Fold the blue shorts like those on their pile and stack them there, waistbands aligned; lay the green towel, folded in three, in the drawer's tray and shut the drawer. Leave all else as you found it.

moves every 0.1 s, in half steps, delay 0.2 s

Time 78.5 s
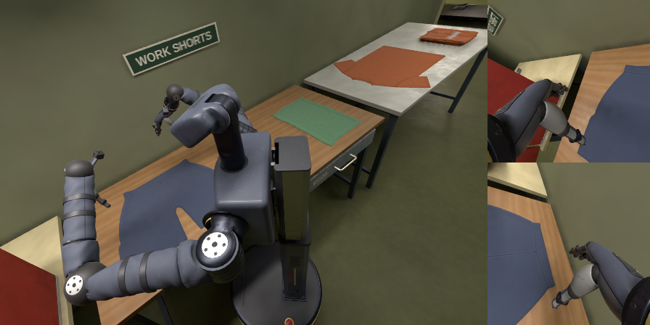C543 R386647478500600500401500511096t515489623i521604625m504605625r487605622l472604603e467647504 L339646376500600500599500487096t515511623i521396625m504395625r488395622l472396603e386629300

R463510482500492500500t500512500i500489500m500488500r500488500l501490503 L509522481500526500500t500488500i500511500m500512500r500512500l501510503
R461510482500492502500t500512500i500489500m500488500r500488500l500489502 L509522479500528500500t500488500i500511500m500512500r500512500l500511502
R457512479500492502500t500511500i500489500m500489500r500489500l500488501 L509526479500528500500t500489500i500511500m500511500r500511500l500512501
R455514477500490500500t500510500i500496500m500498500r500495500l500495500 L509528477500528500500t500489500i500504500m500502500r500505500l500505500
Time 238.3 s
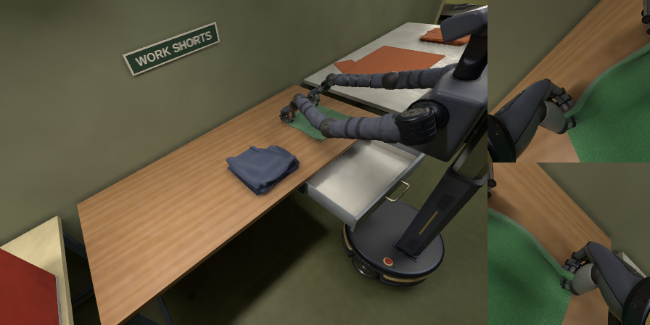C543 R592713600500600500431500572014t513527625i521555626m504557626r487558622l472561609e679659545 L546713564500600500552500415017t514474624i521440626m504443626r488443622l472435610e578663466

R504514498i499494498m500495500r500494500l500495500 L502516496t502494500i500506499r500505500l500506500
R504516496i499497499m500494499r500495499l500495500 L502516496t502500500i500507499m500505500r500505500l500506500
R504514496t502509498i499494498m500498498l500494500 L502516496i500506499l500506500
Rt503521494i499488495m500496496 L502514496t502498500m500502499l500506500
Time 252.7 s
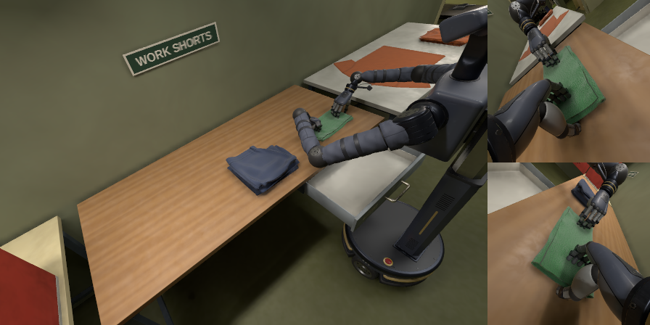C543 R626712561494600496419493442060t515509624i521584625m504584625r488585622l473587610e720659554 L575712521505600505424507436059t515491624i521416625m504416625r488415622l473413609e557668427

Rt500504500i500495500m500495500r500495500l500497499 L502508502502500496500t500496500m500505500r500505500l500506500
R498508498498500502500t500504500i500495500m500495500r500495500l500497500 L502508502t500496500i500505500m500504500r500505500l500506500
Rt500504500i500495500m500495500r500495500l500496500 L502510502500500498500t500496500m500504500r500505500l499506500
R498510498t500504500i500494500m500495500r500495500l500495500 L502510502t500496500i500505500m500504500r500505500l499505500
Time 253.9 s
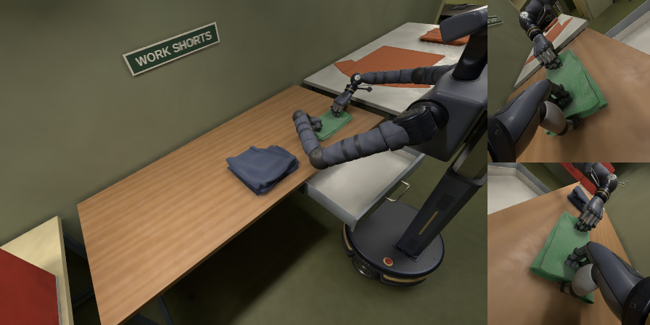C543 R624712559487599492420485442035t515520625i521570626m504571625r488566622l473571609e721662553 L577712523511599511424515436037t515479625i521427625m504427625r488432622l472435609e558671427

R498512498496500504500t500506500m500495500r500495500l500495500 L504510502504502494500t500494500i500505500m500505500r500506499l500505500
R498512498496500504500t500506500i500494500m500494500r500494500l500495500 L504510502504502494500t500494500i500505500m500505500r500507499l500505500
R498512500496500504500t500507500i500493500m500494500r500494500l500495500 L504510504502500494500t500494500i500506500m500505500r500506499l500505500
R498512500496500506500t500507499i500492499m500494499r500494499l500495500 L504510504502500494500t500494500i500506500m500505500r500505500l500505500
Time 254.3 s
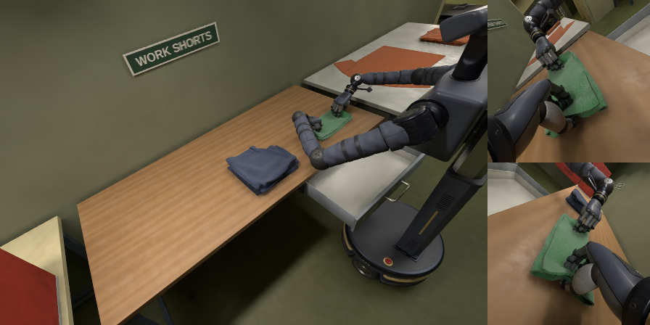C543 R623712558484598490420481443025t515526625i521565626m504566626r487560622l472564609e720663553 L578712523514598513424519437029t515475625i521431626m504431625r488439622l472441609e559671427

R498512498496500504500t500508499i500491499m500493499r500493499l500495500 L504510502504500494500t500494500i500507500m500505500r500505500l500505500
R498512498496500504500t500507499i500491499m500493499r500493499l500495500 L502510502t500493499i500507499m500505500r500505500l500505500
Rt501503499i500496499m500493499r500494500l500494500 L502512502502500496500t500492499i500508499m500506500r500506500
R500512500498500502500m501493499r501495499l500494500 Lt500494499i500508499m500506499r500506499
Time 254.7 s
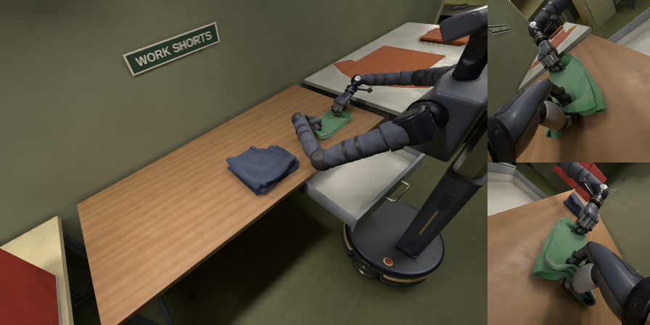C543 R622712558481597487421477443017t514528625i521560626m504561626r487554622l472558609e721664552 L579712524517597516425523438019t515470625i521436626m504436626r488446622l472448609e559673426

Rm501495499l500495500 L500510500t501497499i500508499m500507499r500505499
Rt502517496i500489497m501495498r501500499l501499500 Li500503499m500507499
Rt503530490i499483494m500493496r500500499
Rt504538484i498479491m500490494 L498512498t501495499i500505499m500502499r500500499l500497500
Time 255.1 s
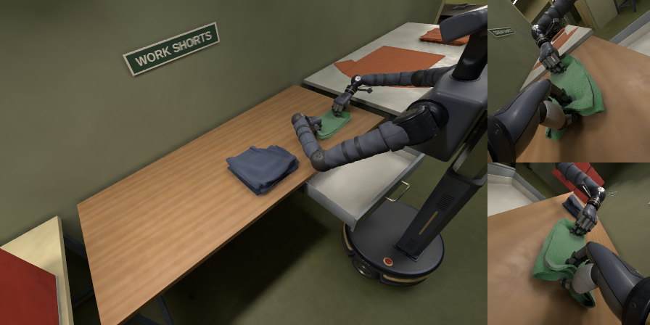C543 R622712558478597486422474443015t515527625i521558626m504558627r487550622l472550610e721665552 L579712524519597517426526438013t514469625i521441627m504441626r487449623l472451609e560673426

Ri498480491m500489494r500498499 Lt502482495i499511496m501505497
R500512500m501489495 Lt504470489i499518494m501508496l500497500
Rt503533485i494482492m501489495l500499500 L498512500t505463484i499521491m501511495
Ri496480491r500497500
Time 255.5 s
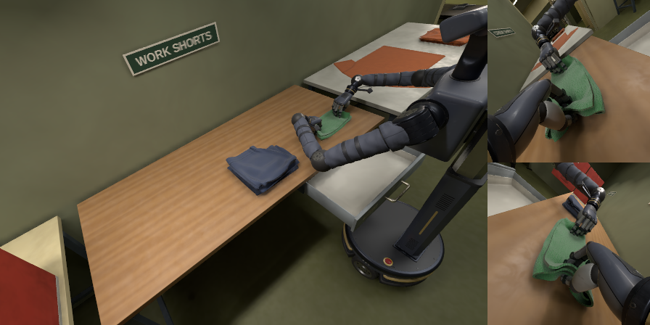C543 R622712558478597486422474443006t516534624i525553625m503557626r487551622l473551610e721665551 L579712524519597517426526438012t514469625i521442626m504442626r487449622l473449609e560674426

Rm501488495r500496500 Lt504466484i495520491l500501500
Rt504533484i496479491l500499500 Li491517492m500511495r501503499
R500514502m501488495r502493497 Lt502465483i490516493
Rt505534484 Li493518492l500501500
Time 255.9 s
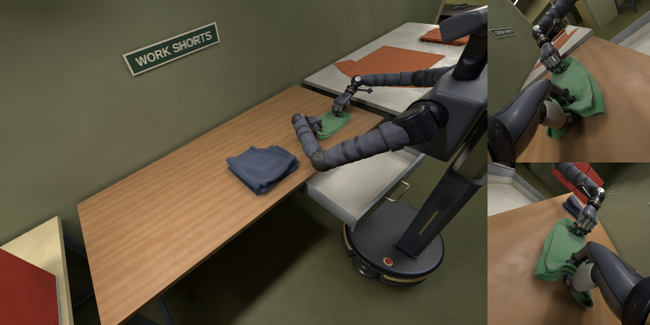C543 R622712558478597486422474443005t514535624i520554626m503557625r487550623l473550610e721665551 L579712524519597518426526438006t517466625i530446625m504443625r487448622l473448609e560674426

Ri498479490m501488495 Li499521491
hold
R502510502 L498510500
R502500500 L498500500
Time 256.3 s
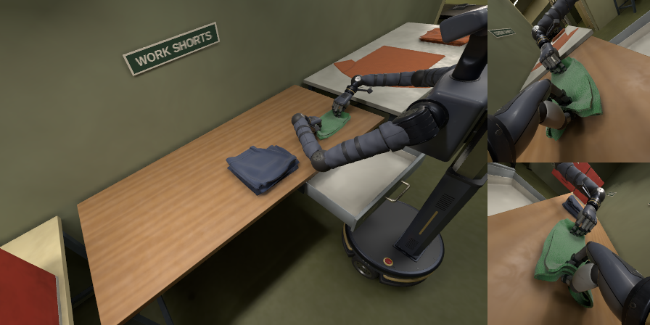C543 R622712558478596486422474443005t515534624i521553626m504556626r488548622l473549610e721665551 L579712524519596518426526438006t514464624i521444626m503443625r487448622l473449609e560674426

R500490500 L498490500
R500478500t504535484 L500478500
R500468500 L502468500
R498462500m501489495 L502460500
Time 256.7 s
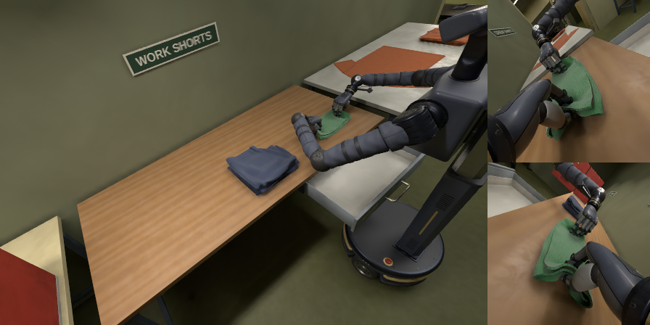C543 R622711557479597485422474443005t516534624i523553626m504555626r488547622l473549610e721664552 L579711524519597517426526438006t514465624i523444626m503443625r487448622l473449609e559673426

R498460498 L502460502
R498462498t504535483i496478490 L502462502
R498466500m501488494 L502466502
R498470498 L502470500
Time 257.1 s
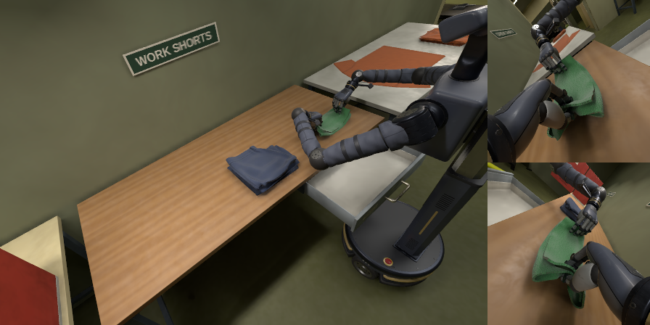C543 R621703557479597486422475443005t516535624i523553626m504555626r488547622l473549610e722662553 L580703524519597517426525438006t514464624i523444626m503443625r487449622l473449609e558671426

R500476498t504536483 L502476500
L500486500
R500496500
hold
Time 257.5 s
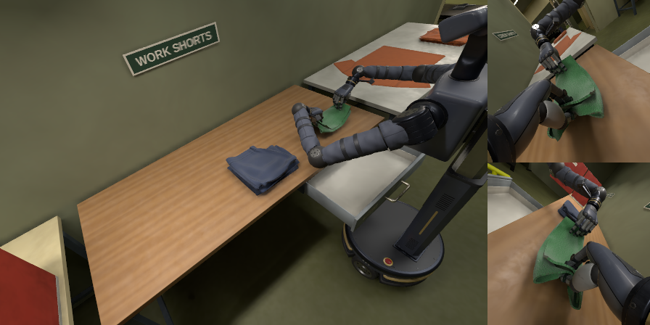C543 R621697557479597486421475444004t516534624i522553626m504555626r488546621l473549610e722659554 L580697525519597517426525438006t514464624i523444626m503443625r487449622l473449609e557668427

hold
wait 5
B498500500
B491500500
B480500500
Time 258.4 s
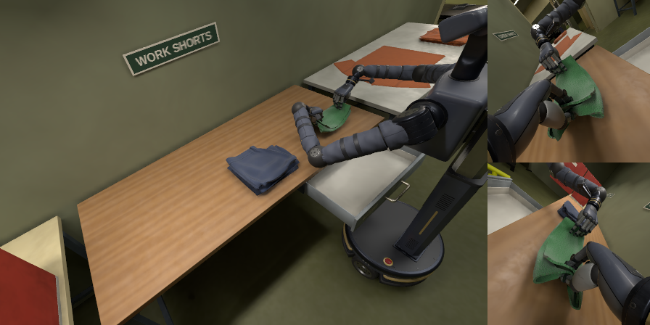C543 R621697557479597485422474444004t516534625i522553626m504555626r488546621l473549610e722659554 L580696525519597517426525438006t514464624i523444626m503443625r487449622l473449609e557668427

B469500500
B458500500
B449500500
B441500500
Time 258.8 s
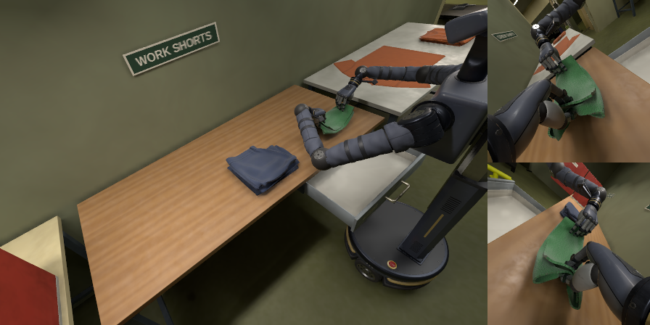C543 R625697552479597485422474444004t516534625i522553626m504555626r488546621l473549610e726659548 L584697519520597516426525438006t514464624i523444626m503443625r487449622l473449609e561668421

B436500500
B433500500
B433500500
B434500499
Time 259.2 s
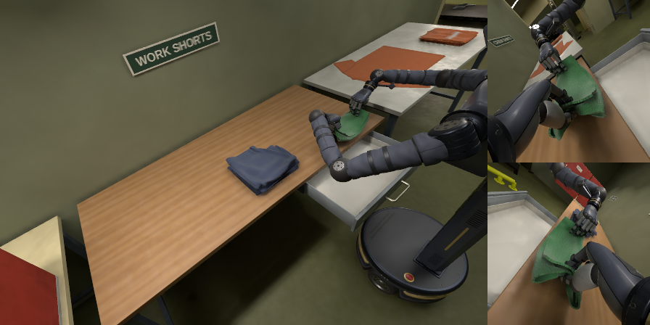C543 R640697532479597485422474443004t516534625i522553626m504555626r488546621l473549610e741659529 L599697500519597516426525438006t514464624i523444626m503443625r487449622l473449609e576668402

B437500499
B443500500
B451500500
B461500500
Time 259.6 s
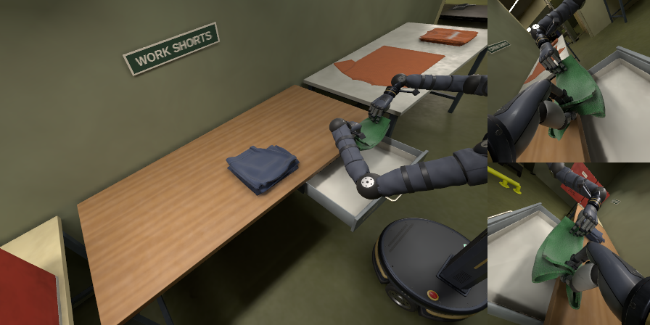C543 R658696510479597486421474444004t516534625i522553626m504555626r488546621l473549610e759659507 L617696478519597517426525438006t514464624i523444626m503443625r487449622l473449609e593668380

B471500500
B483500500
hold
hold
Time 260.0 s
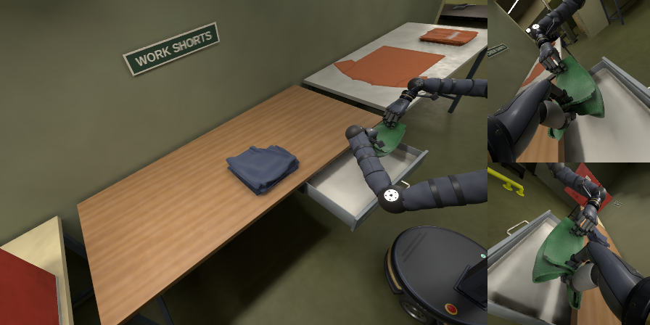C543 R669696496479597486422474444004t516534625i522553626m504555626r488546621l473549610e769659493 L628696463519597517426525438006t514464624i523444626m503443625r487449622l473449609e604668366

hold
L500500500
hold
hold
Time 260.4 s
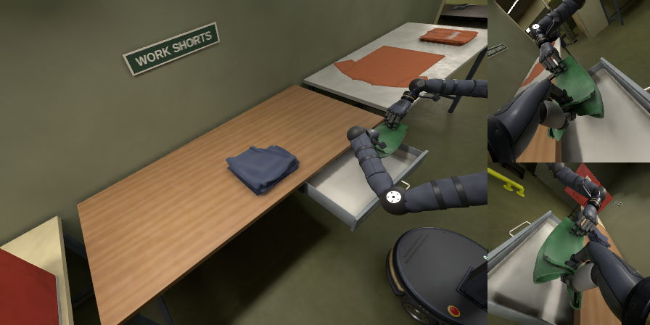C543 R669697495479597485421474444004t516534625i522553626m504555626r488546621l473549610e770659492 L628697463519597516426525438006t514464624i523444626m503443625r487449622l473449609e605668365

hold
hold
hold
hold
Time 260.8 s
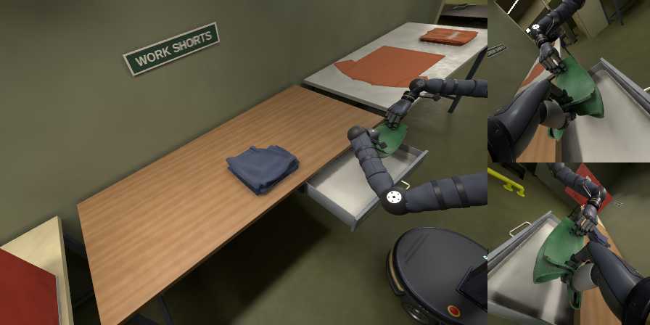C543 R669697495479597486421474444004t516534625i522553626m504555626r488546621l473549610e770659492 L628696463519597517426525438006t514464624i523444626m503443625r487449622l473449609e605668365

R487502485 L487502485
R474504472 L474504472
R464508462 L464510464
R462512462 L462514462
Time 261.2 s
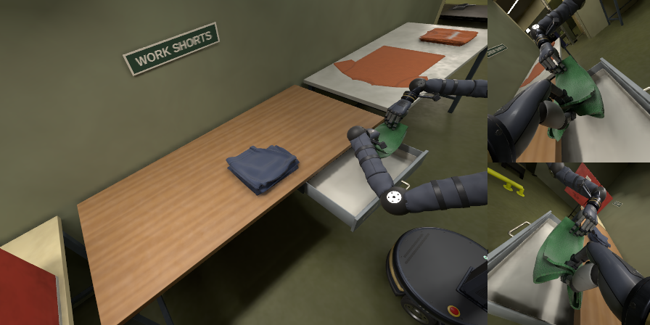C543 R668697494479597486421474444004t516534625i522553626m504555626r488546621l473549610e770660492 L628697462519597516426525438006t514464624i523444626m503443625r487449622l473449609e605668364

R462518460 L462518460
R462522462 L462522462
R464528464 L464528464
R468532468 L466532468
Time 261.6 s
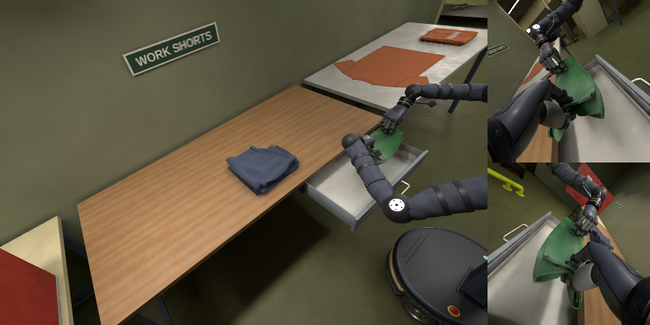C543 R660699486479597486421475444004t516534625i522553626m504555626r488546621l473549610e764662491 L619699454519597517426526438006t514464624i523444626m503443625r487449622l473449609e603668357

R474536472e478512493 L472538472
R477540477 L475542476
R479548479 L481548479
R483554481 L483552483
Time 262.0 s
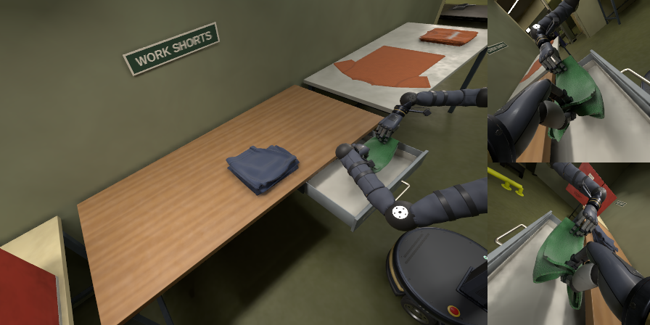C543 R653706479479597485421475444004t516534625i522553626m504555626r488546621l473549610e758665489 L612706447519597517426526438006t514464624i523444626m503443625r487449622l473449609e603670351

R487556485 L485554485
R491554489 L489554489
R492550492 L492550492e506510502
R494542496 L494542496
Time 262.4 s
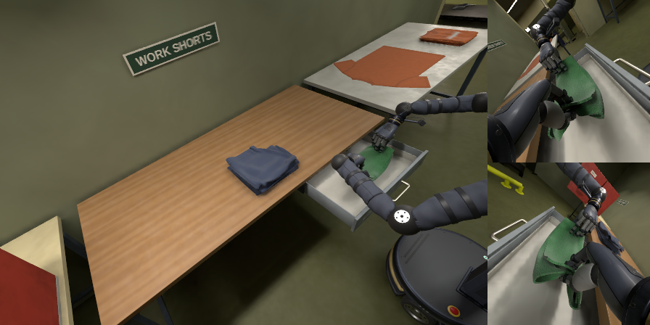C543 R649717475479597485421475444004t516534625i522553626m504555626r488546621l473549610e754670486 L608717443520597517426526438006t514464624i523444626m503443625r487449622l473449609e605673349

R498526498 L496526498
hold
hold
L502498500
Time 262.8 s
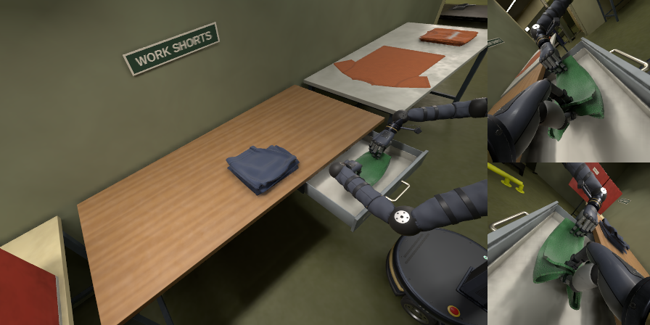C543 R648726474479597485422474444004t516534625i522553626m504555626r488546621l473549610e752675483 L607726442519597517426526438006t514464624i523444626m503443625r487449622l473449609e607675350

hold
hold
hold
R500508500 L500508500500500502500
R502518500502500498500 L500518500498500502500
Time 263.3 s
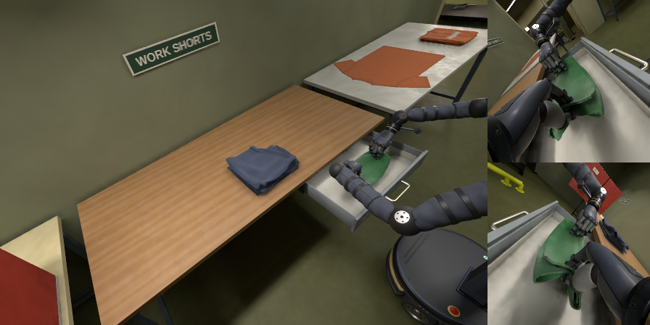C543 R648726474479597486421474444004t516534625i522553626m504555626r488546621l473549610e752675483 L607726442519597517426525438006t514464624i523444626m503443625r487449622l473449609e607675350

R502526498502502496500 L500526498496502504500t505466484
R502530498502502494500 L498528498
R502532500 L498530500498500504500
R500532500504500496500 L498532500496500504500
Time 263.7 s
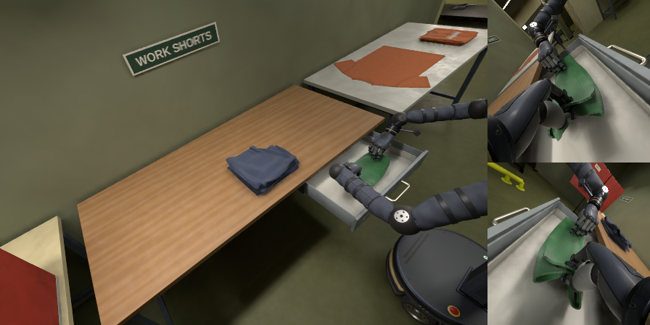C543 R649730474481597487421477444004t515534625i522553626m504555626r488546621l473549610e751675482 L607730442518597515425523438006t515464624i523444626m503443625r487449622l473449609e607676351

R502530500504502496500 L498532500496502506500
R502530500504502496500e492500498 L498530500m501511495
R502528500502500496500 L500526498498500504500
R502520502502500496500 L500520498496500504500r500503499
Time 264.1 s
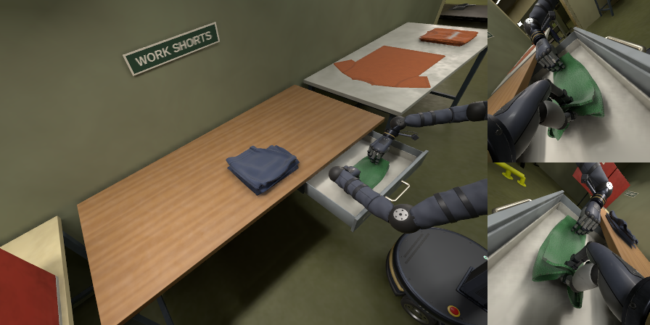C543 R649737474484598489420480444005t515534625i522553626m504554626r488546621l473549610e750677480 L606737442515598512424519438006t515465624i523444626m503443625r487449622l473449609e609677353

R502512500 L498512498
hold
L500500500
hold
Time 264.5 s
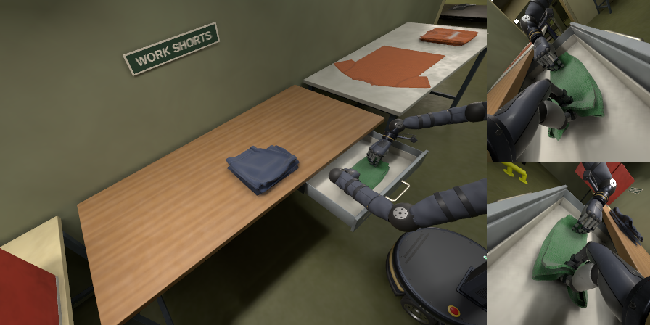C543 R649741474486598490419482444005t515534625i522552626m504554626r488547621l473549610e748677480 L606741441514599511423517438006t515465624i523445626m503443625r487449622l473449609e610678355

hold
R502498502 L496498498i496520491
R506498504t502525490i498489496m500497498r499505500l498507501 L494498496t503477490i497511495m501503498r500495501l498494502
R506498504t500499499i499514501m500514500r499518502l496520502 L494496496t501503499i498490500m501487501r500484501l497478503
R506498504t500478500i500529500m500523500r499534501l500533500 L494496496t500523501i498476500m501479500r500470499l499470501
R506496504t500473500i499529498m500526499r500527500l501525499 L494496496t501529501i498478499m500476499l501476499
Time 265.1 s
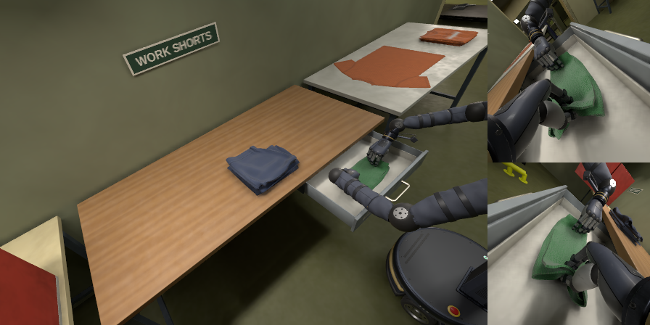C543 R650741474486598490419482444006t515534625i522554627m504556626r487551622l471554610e749677480 L606741441513599511423517438007t514464624i523443626m503441626r487446623l471445611e610678355

R506496504i499520497r501515498l501514498 L496496496t500523500i499480499r501487499l502489498
R504496504t500491500i499507499r501508498l502507498 L496498496t500509499i500491499m500493499r501493499l502493498
R504496502t500498500m500502500 L496498496t500502500i500497500m500499500
R506496502r500503500 L494498498t500499500
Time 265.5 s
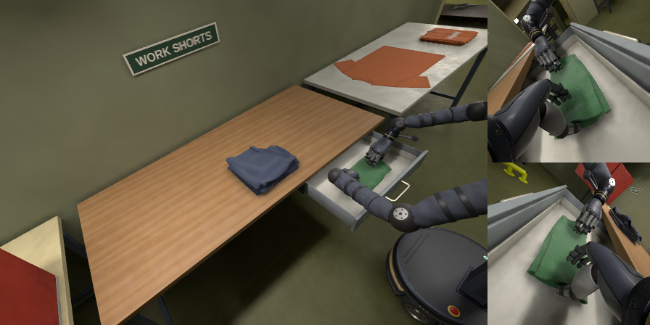C543 R651740475486598490419483444060t515510624i521584625m504584625r487581622l471583610e750677480 L605740440513599511423517438060t515491624i521416625m504416625r487419622l472417610e609678354

R506496504t500501500l500501500 L496496498
R506498504 L496496496
R506498504 L496496496
R506498502 L496498496
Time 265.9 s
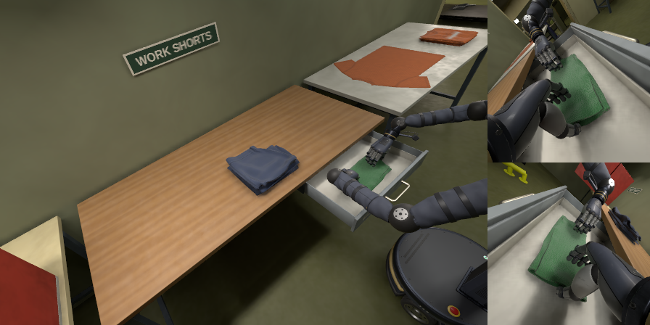C543 R652739476486598490419483444061t515509625i521585626m504585625r488585622l472587609e751677481 L604739439513599511423517438060t515491624i521415626m504415625r488415621l473413609e609677354

R504496502 L494498496
R504496504 L494498496
R504496504 L494496496
R506496504 L494496496
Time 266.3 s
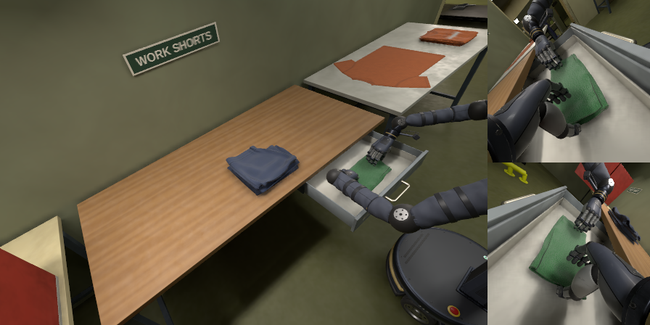C543 R653739477486598490419483444061t515509625i521585626m504585625r488585622l472587609e752677481 L603739438513599511423517438060t515491624i521415626m504416625r488415621l473413609e609677353

R506496504 L496496496
R506498504 L496496496
R504498504 L496496496
R506494504 L494494496
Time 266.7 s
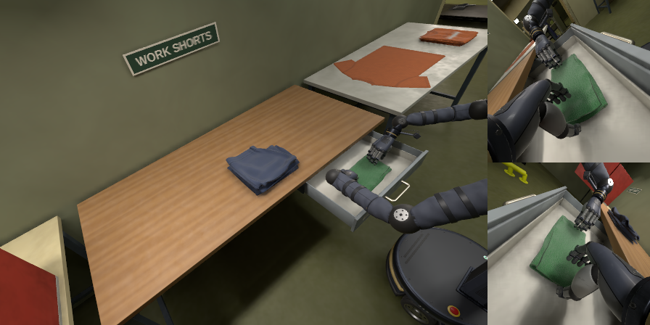C543 R654738478486598490419483444061t515509625i521585626m504585625r488585622l472587609e753676481 L602738438513599511423517438060t515491624i521415626m504416625r488415621l473413609e608677353

R506488504 L494490496
R506486504 L494488496
R506488502 L496488496
hold
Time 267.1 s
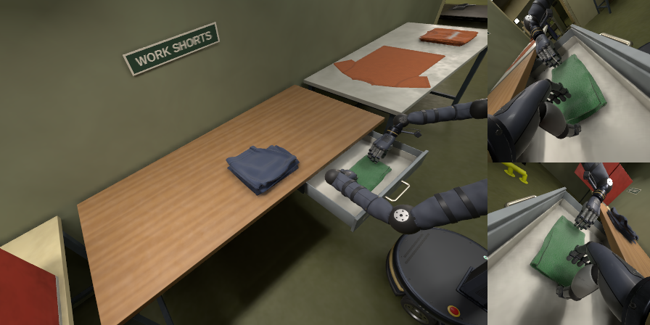C543 R655736479486598490419483444061t515509625i521585626m504585625r488585622l472587609e754676482 L600737437513599511423517438060t515491624i521415626m504416625r488415621l473413609e608676352

hold
L500500500
hold
R500496500 L500494500500498500500t500495500i500504500m500504500r500504500l500504500
R502476500500506500500 L502470498500492500500i500510500m500510500r500505500l500510500
R504452500500514500500 L504444496502486500500t500495500i500506500m500505500r500505500l500504500e484478459
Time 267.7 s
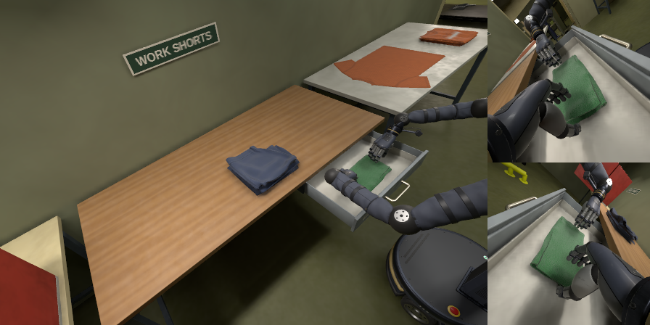C543 R656735479486598490419483444061t515509625i521585626m504585625r488585622l472587609e755675483 L600735436513599511423517438060t515491624i521415626m504416625r488415621l473413609e607675351

R506436498500518500500 L506424496502480500500t500496500i500505500m500505500r500505500l500504500
R508430498500520500500 L508418496500476500500t500496500i500503500m500503500r500505500
R510430501500522500500e537462524 L510428497500474498500t500496500r500504500
R512434501500524500500 L512442495502472498500t500497500i500503500m500501500
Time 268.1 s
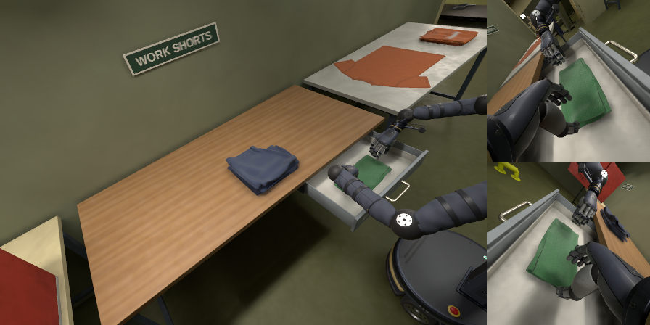C543 R656727479485598491415483451061t515509625i521585626m504585625r488585622l472587609e760672485 L600725436512598512429517431047t515485624i521423626m504423625r488421621l473420609e605672344

R514440501500528500500 L514456495504468498500t501487498i500507499m500504499
R518444503498530498500 L518466495506466500500t500499500i500499500m500500501
R522446505498530496500 L522470495506464498500i500497500m500499500
R524448507498532496500 L524472497508464498500
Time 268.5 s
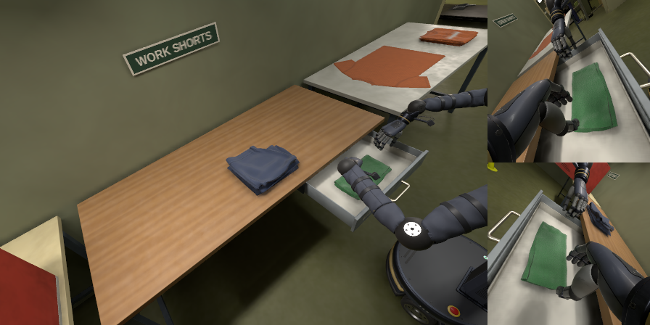C543 R659713479484599495407483467060t515509625i521585626m504585625r488585622l472587609e767664490 L603712435510598516446519418036t515478624i521428625m504426625r488425621l473422609e603667334

R525448510500534498500 L528474498508462498500
R531450512500534498500 L534476500508462500500
R535452514498534496500 L538478500508462498500
R539454516498534496500 L540482502506462498500
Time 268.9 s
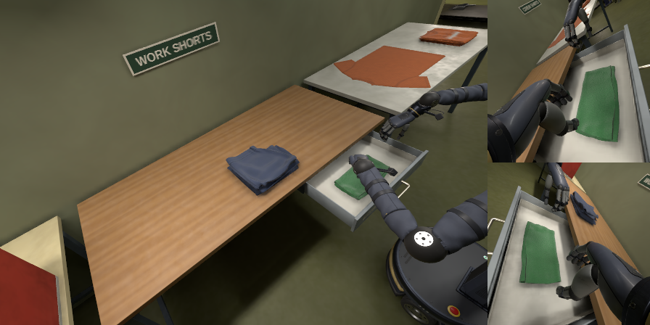C543 R664702481485599498402485489060t515509625i521585626m504585625r488585622l472587609e774659491 L608706435505597523469523408039t515480624i521426625m504426625r488425621l473422609e603662324

R541460518498534496500 L542484503506462498500
R543464521500532496500 L544484505508462498500
R545468521500532496500 L546488505508464500500
R545472523500530496500 L546490507508464500500
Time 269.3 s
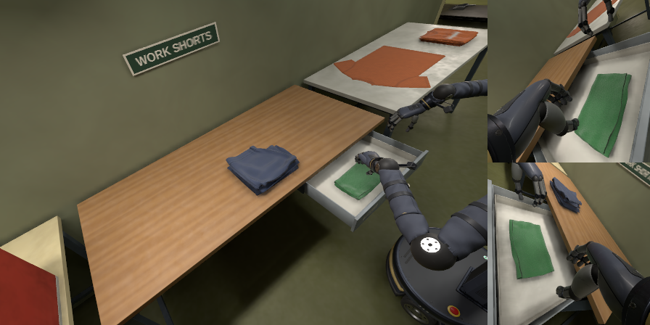C543 R672692484487599501402487514060t515509625i521585626m504585625r488585622l472587609e781655491 L616702435498596528495528404040t515480624i521426625m504426625r488425621l473422609e605663319

R545478523498528496500 L544492507506466500500
R545482525498528498500 L544494507506468500500
R545488523500526498500 L542494507506470500500
R543492521500524496500 L542496507506472500500
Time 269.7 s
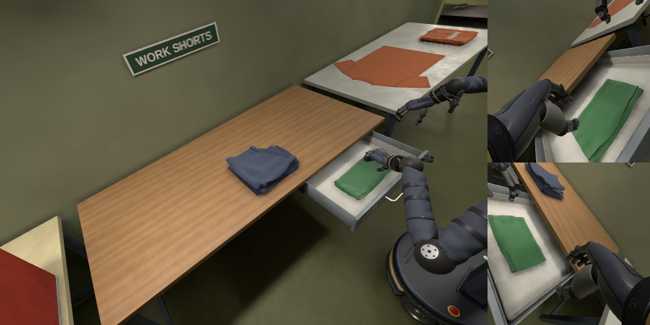C543 R682686489490599503407489536060t515509625i521585626m504585625r488585622l472587609e788652491 L626700436491594532520533408040t515480624i521426625m504426625r488425621l473422609e613677322

R539494520500520496500 L540498506504476500500
R533498518500518498500 L534500506502480500500
R521500511 L520500503502488500500
hold
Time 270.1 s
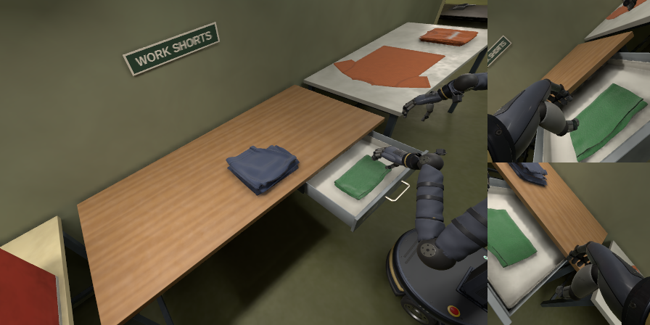C543 R691684494492600505415491552060t515509625i521585626m504585625r488585622l472587609e795649489 L634699438484593534539537416040t515480624i521426625m504426625r488425621l473422609e624691330

hold
hold
hold
L512504495506498504500
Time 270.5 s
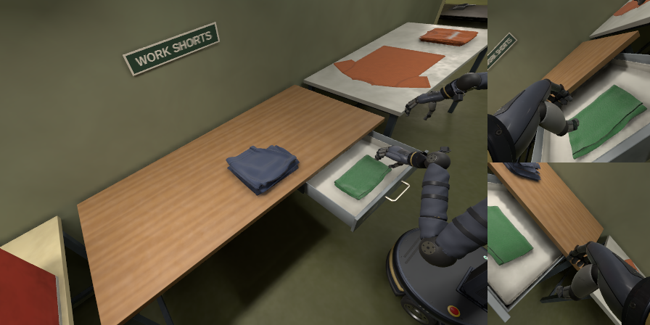C543 R694684495493600505417491556060t515509625i521585626m504585625r488585622l472587609e797648488 L637699438482593534543538418040t515480624i521426625m504426625r488425621l473422609e628695332

L523508487512496507500
L531512480515494509500e534512460
L534514476517494511500
L536520472519494511500
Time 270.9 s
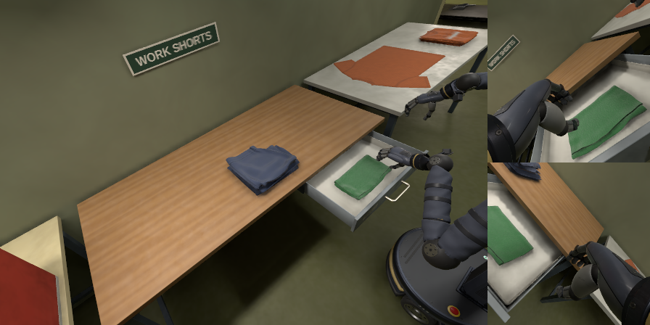C543 R694684495493600505417491556060t515509625i521585626m504585625r488585622l472587609e797648488 L639699437480591537543542420040t515480624i521426625m504426625r488425621l473422609e631696329

L540524468521494511500
L544526461521494513500
L547526455523494515500e562490428
L549528449525496516500e554482429
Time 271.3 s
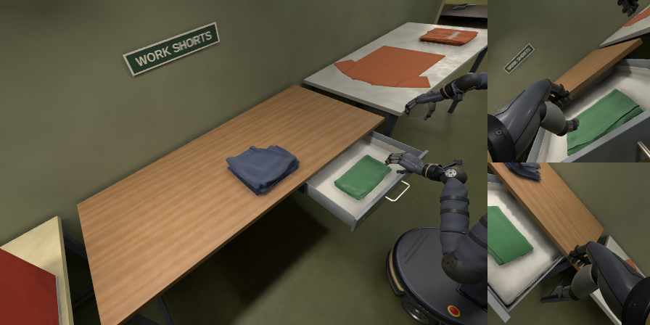C543 R693684495493600505417491556060t515509625i521585626m504585625r488585622l472587609e797648488 L646703432471583548543556429040t515480624i521426625m504426625r488425621l473422609e641698318

Re500494502 L549534449523496515500e546480439
L543538456521496515500
L534540466519496515500
L524548475513496511500
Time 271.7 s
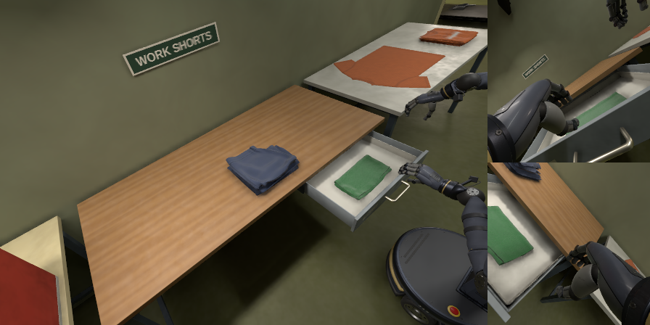C543 R694684495493600505417491556060t515509625i521585626m504585625r488585622l472587609e797648488 L656709422461570560539571442040t515480624i521426625m504426625r488425621l473422609e653695303

L515556481508496504500
L509562485506496502500
L509564489504496502500
L504562494502496502500
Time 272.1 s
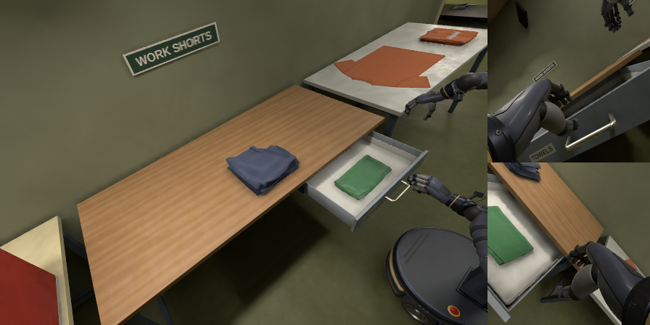C543 R694684495493600505417491556060t515509625i521585626m504585625r488585622l472587609e797648488 L661719416454560565534580450040t515480624i521426625m504426625r488425621l473422609e657694300

L502554496502496502500
L500532498
L500510500500500500500
hold
